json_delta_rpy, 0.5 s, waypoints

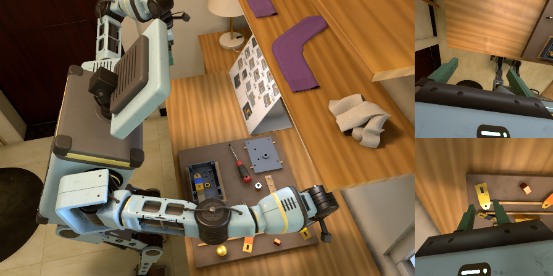R 687 -312 78, -4 14 -99, -95 -31 0, 40. L 317 364 324, 0 0 -100, 0 -100 0, 110. Base. Camera 383 -764 1152, 2 63 -78, 99 -13 -7

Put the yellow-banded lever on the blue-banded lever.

{"right": {"position": {"x": -0.1, "y": 1.0, "z": -35.9}, "rotation": {"roll": 1.0, "pitch": 0.3, "yaw": 0.0}}, "left": {"position": {"x": 0.0, "y": 0.2, "z": -0.1}}}
